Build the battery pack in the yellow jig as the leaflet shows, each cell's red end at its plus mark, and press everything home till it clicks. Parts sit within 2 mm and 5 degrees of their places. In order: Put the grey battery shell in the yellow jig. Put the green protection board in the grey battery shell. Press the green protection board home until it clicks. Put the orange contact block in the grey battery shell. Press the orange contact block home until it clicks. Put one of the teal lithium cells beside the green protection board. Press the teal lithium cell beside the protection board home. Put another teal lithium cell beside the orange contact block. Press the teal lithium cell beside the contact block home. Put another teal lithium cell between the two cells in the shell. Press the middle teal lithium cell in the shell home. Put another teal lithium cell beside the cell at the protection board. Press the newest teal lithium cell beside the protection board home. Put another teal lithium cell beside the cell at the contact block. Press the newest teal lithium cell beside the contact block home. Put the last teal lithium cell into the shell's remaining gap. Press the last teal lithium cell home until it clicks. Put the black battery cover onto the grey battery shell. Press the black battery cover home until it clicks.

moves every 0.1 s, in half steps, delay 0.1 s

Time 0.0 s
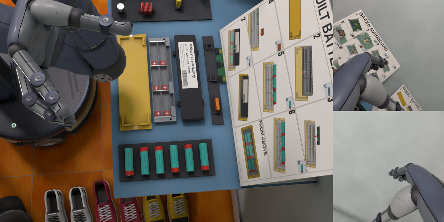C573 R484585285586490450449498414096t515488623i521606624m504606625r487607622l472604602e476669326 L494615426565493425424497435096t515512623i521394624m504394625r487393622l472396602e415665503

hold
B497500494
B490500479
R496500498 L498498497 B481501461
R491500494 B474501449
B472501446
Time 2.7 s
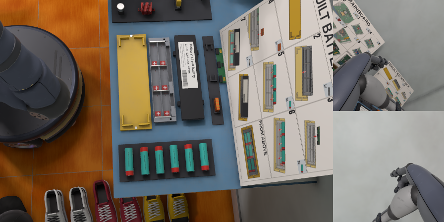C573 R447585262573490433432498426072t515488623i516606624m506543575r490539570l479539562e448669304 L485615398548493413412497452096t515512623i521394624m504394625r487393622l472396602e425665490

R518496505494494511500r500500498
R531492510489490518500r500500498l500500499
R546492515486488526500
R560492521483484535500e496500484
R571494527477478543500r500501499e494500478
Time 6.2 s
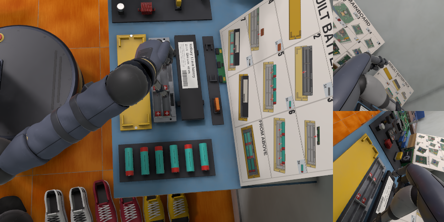C573 R509683328547588503493500600072t515488623i515606624m506543574r490540567l479539560e426669271 L485615398548494413412497452096t515512623i521394624m504394625r487393622l472396602e425665490

hold
R501536504502500493500t500505501i500496501
R505570509502498487500
R505570506502498490500t500505501i500496501
R503550503500500494500t500505501i500494501r500500499
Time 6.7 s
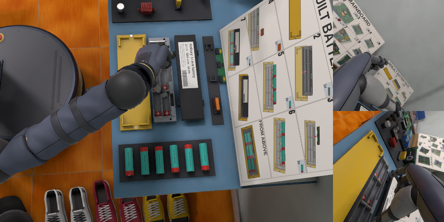C573 R510693329551586504492500600065t515492624i516602625m506543574r490540567l479539560e422674272 L485615398548494413412497452096t515512623i521394624m504394625r487393622l472396602e425665490

R500528500t500509502i500490502m500500498r500500498l500501498
Rt500503501i500496501m500501500r500500499l500500499
Rt500499499i500502499
Rr500500501l500500501
Rt500500499i500499499m500500501
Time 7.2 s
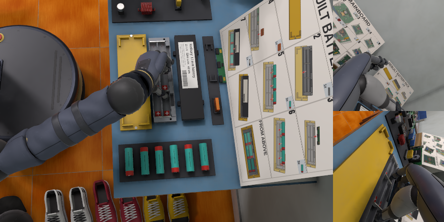C573 R510698329553585504492500600058t515497625i516596626m506544574r490540565l479539559e420676272 L485615398548493413412497452096t515512623i521394624m504394625r487393622l472396602e425665490

Rt500510500i500489500
Rt500513500i499487500
Rt500506501i500495501m500500499
Rt500510500i500491500m500500497r500500497l500500498
Rt501516500i501484500l501500497
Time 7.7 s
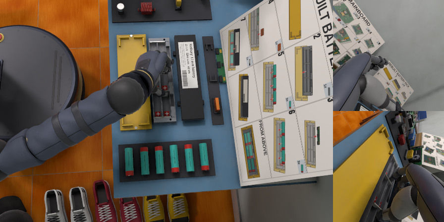C573 R510698329553585504492500600047t515504625i515588626m506544573r490540566l479539559e420676272 L485615398548494413412497452096t515512623i521394624m504394625r487393622l472396602e425665490

R500498500t501517499i501483499m500500497
R500492500t501518499i501482499m500500497r500500497l501501497
R496480501m500500497
R477464499502500493500m501500497r500500497l500500498
R456456497505500487500m501500497r500500497l500500498
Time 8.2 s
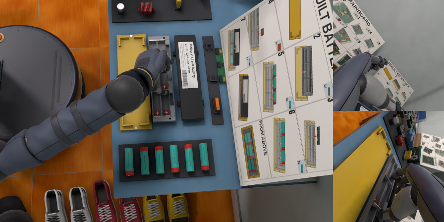C573 R508693329555584505492500600045t515506625i515587626m506544568r491540561l479540555e419675270 L486615398548494413412497452096t515512623i521394624m504394625r487393622l472396602e425665490

R434470495506500486500
R424488494505500487500m500500497r500501497l500501498
R439506496503500492500
R463516498502500496500m500500497l500501498
R483512499t500517499m500501498r499501499
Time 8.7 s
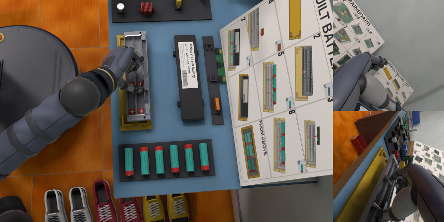C573 R492691328563578507492497600045t515506625i515587626m507544564r491541557l479541552e403674260 L485615398548493413412497452096t515512623i521394624m504394625r487393622l472396602e425665490

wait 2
Rr500501499
hold
R499502501
R499504501499498499500
R499508501
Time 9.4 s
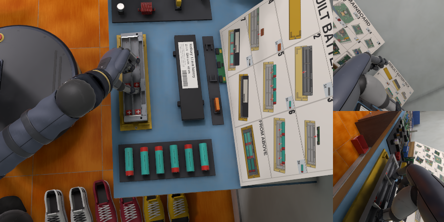C573 R492692328563577507492497600045t515506625i515587626m507545563r490542556l478541551e402674260 L485615398548494413412497452096t515512623i521394624m504394625r487393622l472396602e425665490

R500510500
R500506497
R500502494
R499502496496500498500
R499504499494500500500
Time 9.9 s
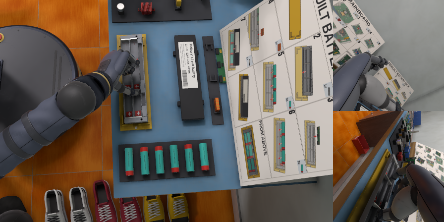C573 R491694327563577507491498600045t515506625i515587625m507545563r490542556l478541551e401674260 L485615398548493413412497452096t515512623i521394624m504394625r487393622l472396602e425665490

R497504500496500501500
R497502500497500503500
R499504501498500510500
R501506501498500518500
R504508502499500517500
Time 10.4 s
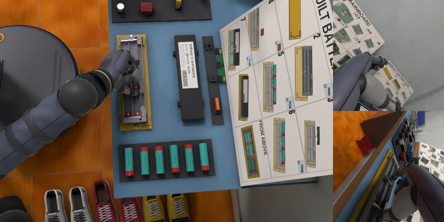C573 R491695328557582504491501600045t514506625i515587625m507545563r490542556l478541551e405674261 L485615398548494413412497452096t515512623i521394624m504394625r487393622l472396602e425665490

R503510503499500511500
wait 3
Rt500513500i502486500
R500498500t500504500i501495500
R500496500t500499500i500501500
R500494500t500498500i500502500
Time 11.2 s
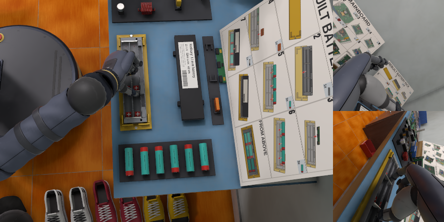C573 R492696328553585504492500600047t515505624i515588625m507545563r490542556l478541551e407674262 L485615398548493413412497452096t515512623i521394624m504394625r487393622l472396602e425665490

R499480499498500510500t500497500i500503500
R500464500498500521500t500496500i500504500
R505458506497500532500i500505500m500499505r500500503l500500503
R508460509497500538500m500498507r500499504l500499503
R505476506497500524500m500498508r500500505l501498506
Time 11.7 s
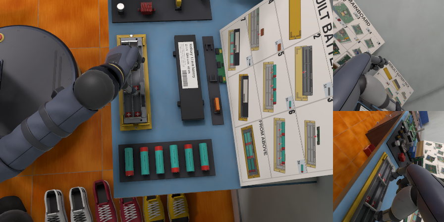C573 R491689328537593503491501600054t515500624i515593626m507544566r490542558l478541553e419670265 L485615398548494413413497452096t515512623i521394624m504394625r487393622l472396602e425665490

R501492501500500508500m500500506r500500504
Rr500500504l500500503
Rm500501502r500500502l500500502
Rt500500501i504499501m499497499r500498503
Rt499496500i504507499m499497500
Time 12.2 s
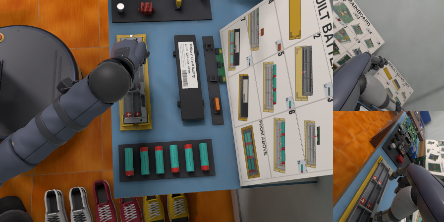C573 R492687329529596502491500600054t515500624i515594626m507544573r490542564l479540558e421669266 L485615398548494413412497452096t515512623i521394624m504394625r487393622l472396602e425665490

Rt499495500i504507499
Rt498492499i503507499m500499502
Rt499492498i503504499m500499502
Rt499491497i502504499m500499502
Ri501504499m500499502
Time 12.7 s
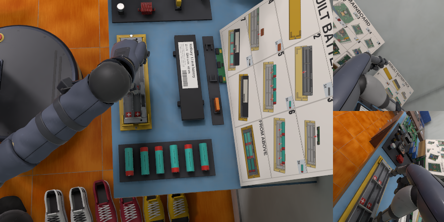C573 R492687329530596502491500600067t513490623i521603625m506540575r490540566l479539559e421669266 L485615398548494413412497452096t515512623i521394624m504394625r487393622l472396602e425665490

Ri500502500m500499502
Rt500497499i500502499m500499502
Ri500503499m500499502
Rt500499500m500499502
Rt500501500i500501500m500499502
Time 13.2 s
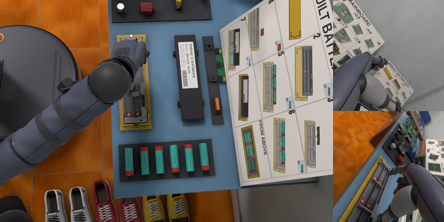C573 R492687329530596502491500600074t513484621i522609623m506538578r490540566l479539559e421669266 L485615398548494413412497452096t515512623i521394624m504394625r487393622l472396602e425665490

Ri500501500m500499502
R504500502i500502499m500499502
R535498509500502494500i500503499m500499502
R571496516503502489500m500499502
R602494520505502485500t500499500m500499502
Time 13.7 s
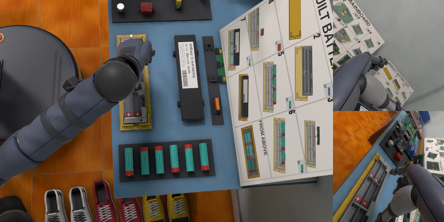C573 R500687330533594503492500600073t513485621i522610623m506536581r490540566l479539559e425669270 L485615398548494413413497452096t515512623i521394624m504394625r487393622l472396602e425665490

R622496524504502480500m500499502
R629498529502504479500t499500500m500499502
R629500529505504479500m500499502
R618504525504504480500m500500502
R605510521502504482500m500500502
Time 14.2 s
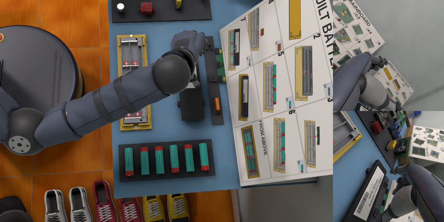C573 R534687337549587506495497600073t512485621i522611622m506535585r490540566l479539559e444665289 L485615398548494413413497452096t515512623i521394624m504394625r487393622l472396602e425665490

R580514516502502487500m500500502
R550516511502502493500m500499502
R524510505m500499502
R506504500m500499502
Rm500500502
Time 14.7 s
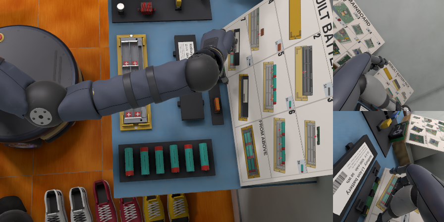C573 R547689340554584506496496600073t512485621i522611622m506534588r490540566l479539559e450661298 L485615398548493413412497452096t515512623i521394624m504394625r487393622l472396602e425665490

Rm500500503
R501504499t501499500m500500501
R506522500500500506500m500500501
R507540502498500513500t500499500m500500501
R506538503
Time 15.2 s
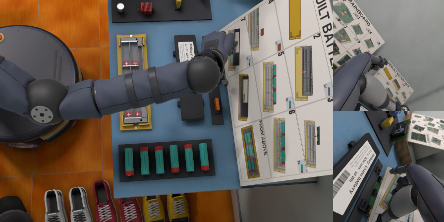C573 R548694340550587505496496600073t513484621i522611622m506534590r490540566l479539559e451660301 L485615398548494413413497452096t515512623i521394624m504394625r487393622l472396602e425665490

R501524501500500503500t500501500m500500501
R499512499m500500501
R500506497t500501500
Rt500499500m500500501
Rm500500501
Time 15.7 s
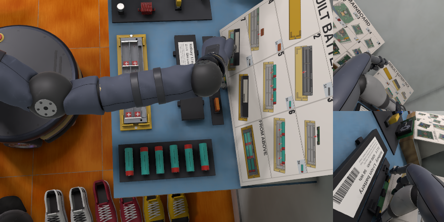C573 R548698340549587505496496600073t512485622i522611622m506534592r490540566l479539559e452660303 L485615398548494413412497452096t515512623i521394624m504394625r487393622l472396602e425665490

hold
Rt500501500m500500501
Rt501506502i500496501m500500501
Rt501500500i500497501
hold
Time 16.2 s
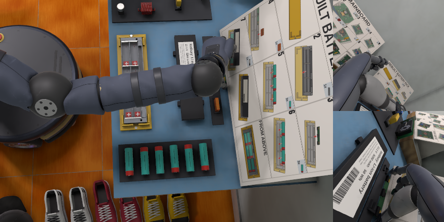C573 R548698340549587505496496600068t513487622i521606624m506534593r490540566l479539559e452660303 L485615398548493413412497452096t515512623i521394624m504394625r487393622l472396602e425665490

Rt500499500
Rt500499500i500502500
Rt500501500
Rt500502501
Rt500502501i500498501
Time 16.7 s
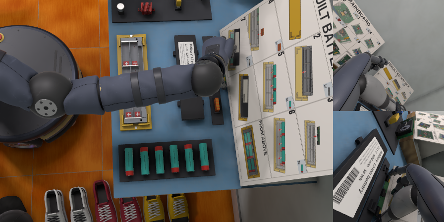C573 R548698340549587505496496600069t513485622i522606624m506534593r490540566l479539559e452660303 L485615398548494413412497452096t515512623i521394624m504394625r487393622l472396602e425665490

Rt500499500i500496501
Rt500499500i500497501
Rt500503501i501500500
Ri500498500
Rt501504501i500499500
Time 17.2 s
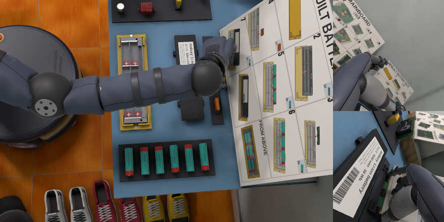C573 R548698340549587505496496600065t514488623i522603625m506534593r490540566l479539559e452660303 L485615398548494413412497452096t515512623i521394624m504394625r487393622l472396602e425665490

Ri500499500
R499500501t501502501i500497501
R499498501t501505501
R497498500t501507502
Rt502506502i499497501
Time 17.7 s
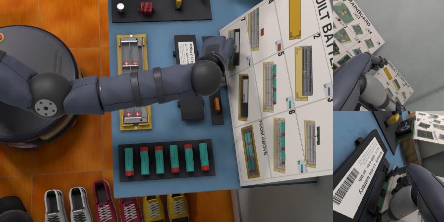C573 R548698340549587505496496600061t515492624i522601625m506534593r490540566l479539559e452661302 L485615398548493413412497452096t515512623i521394624m504394625r487393622l472396602e425665490

Rt502508502
Rt502506501
Ri500496501
Ri500495501
hold
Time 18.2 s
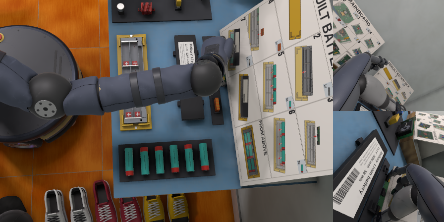C573 R548698340549587505496496600060t515493624i521602625m506534593r490540566l479539559e452661302 L485615398548494413412497452096t515512623i521394624m504394625r487393622l472396602e425665490

R497496500
R497492500
R496486498
R492478500
R477466499
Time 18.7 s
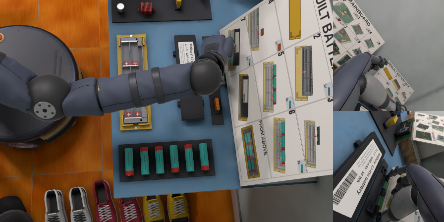C573 R547695340549587505496496600060t516493624i521602625m506534593r490540566l479539559e451661301 L485615398548493413412497452096t515512623i521394624m504394625r487393622l472396602e425665490

R459458499
R431466495499498499500
R403480494
R390494495
R393504495
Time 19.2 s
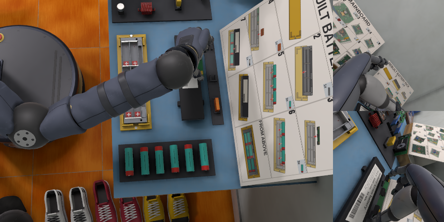C573 R526688339550587505495497600060t516493624i521602625m506534593r490540566l479539559e437670285 L485615398548493413412497452096t515512623i521394624m504394625r487393622l472396602e425665490

R407516496500498500500e435526443
R424524496
R446526497
R469522499
R486514499
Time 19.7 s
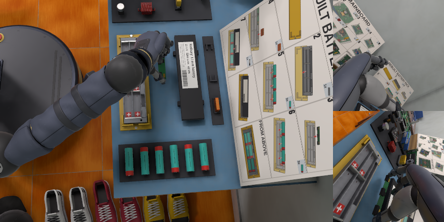C573 R507693338550586505495497600060t516493624i521602625m506534593r490540566l479539559e423676274 L485615398548494413412497452096t515512623i521394624m504394625r487393622l472396602e425665490

hold
hold
R500510500
R500520500500498500500
R501520501
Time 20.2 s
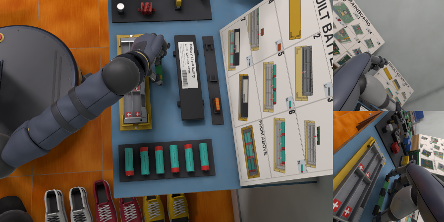C573 R507696338550587505494497600060t516493624i521602625m506534593r490540566l479539559e422677274 L485615398548494413412497452096t515512623i521394624m504394625r487393622l472396602e425665490

R501512501
R500506500
hold
hold
Rt499497500i500504499
hold
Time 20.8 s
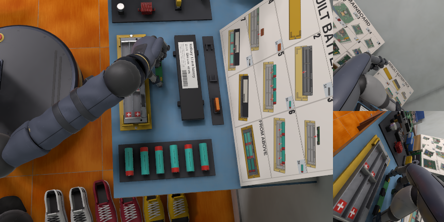C573 R507698339550587506494497600061t516492624i521603625m506534593r490540566l479539559e422677275 L485615398548494413412497452096t515512623i521394624m504394625r487393622l472396602e425665490

Rt499497499i501504499
Rt499496499i501503499
Ri500503499
hold
Rt500497499
Ri500502499
Rt500498499
hold
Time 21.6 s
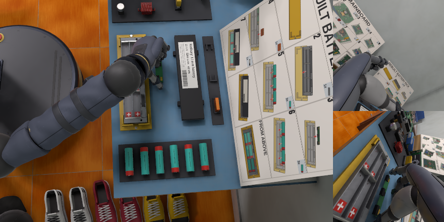C573 R507698339550587506494497600071t515485622i522609623m506534593r490540566l479539559e422677275 L485615398548493413412497452096t515512623i521394624m504394625r487393622l472396602e425665490

Ri500502499
Ri500502499
R500498500500500503500t500499500
R504490502498500521500i500502500
R507482502495500542500
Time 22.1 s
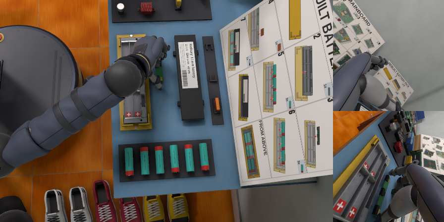C573 R507697339544590505494497600071t515484622i522607624m506534593r490540566l479539559e425676276 L485615398548494413412497452096t515512623i521394624m504394625r487393622l472396602e425665490

R513482502494502559500t500501500
R514488503494502568500t500501500
R514492503494502571500i500499500
R511496503495502566500t500499500
R508498500495502554500i500498501
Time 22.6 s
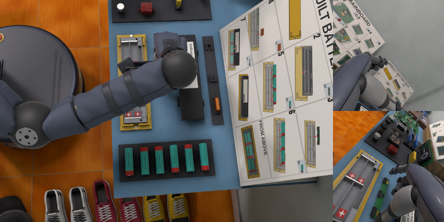C573 R508694339484599501496499600071t515484622i522607623m506534593r490540566l479539559e447663293 L485615398548494413413497452096t515512623i521394624m504394625r487393622l472396602e425665490

R506502500497502538500
R503502500499502520500t500501500
Ri500501500
R500500497497500500500i500502499
Rt500499500i500503499
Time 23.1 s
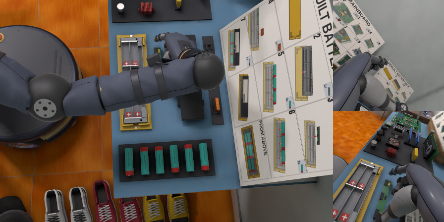C573 R508695339466594499498500600071t515485621i522608623m506534593r490540566l479539559e453657300 L485615398548493413412497452096t515512623i521394624m504394625r487393622l472396602e425665490

hold
R501506501i500502500
R500514500500498500500t500501500i500502499
R500516500i500503499
R500516500i500501500
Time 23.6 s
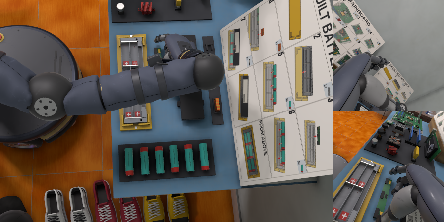C573 R508697339466594499497500600073t515484621i522610622m506534593r490540566l479539559e453657301 L485615398548494413412497452096t515512623i521394624m504394625r487393622l472396602e425665490

R500512500t500499500
R500506500i500501500
hold
Rt500501500
hold
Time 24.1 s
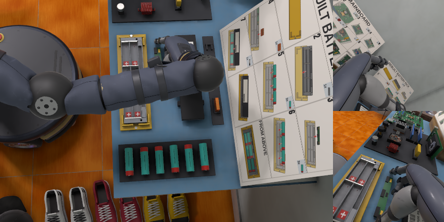C573 R508699339466594499497500600074t515483621i522610622m506534593r490540566l479539559e453658301 L485615398548494413412497452096t515512623i521394624m504394625r487393622l472396602e425665490

hold
Rt500499500i500501500
Ri500498501
Ri500497501
Rt501503501i500496501
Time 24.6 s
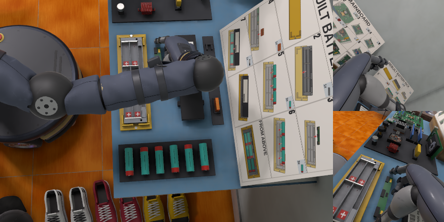C573 R508699339466594499497500600073t515483621i522609623m506534593r490540566l479539559e453658301 L485615398548494413412497452096t515512623i521394624m504394625r487393622l472396602e425665490

Rt501505502i500497501
Rt501504501i500496501
Rt501500500i500496501
Rt500499500i500496501
Ri500496501
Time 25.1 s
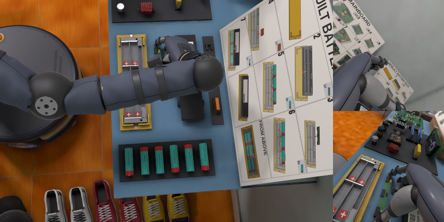C573 R508699339466594499497500600066t516487623i521603625m506534593r490540566l479539559e453658301 L485615398548494413412497452096t515512623i521394624m504394625r487393622l472396602e425665490

Rt500499500i500496501
Rt500503501i500496501
Ri500497501
Rt500502501
Rt500499500
R497500500i500499500
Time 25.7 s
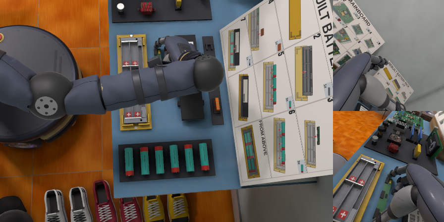C573 R508698339466594499497500600063t516488623i521599626m506534593r490540566l479539559e453658301 L485615398548494413412497452096t515512623i521394624m504394625r487393622l472396602e425665490

hold
hold
R500496500
R500492500
R500488500500500492500
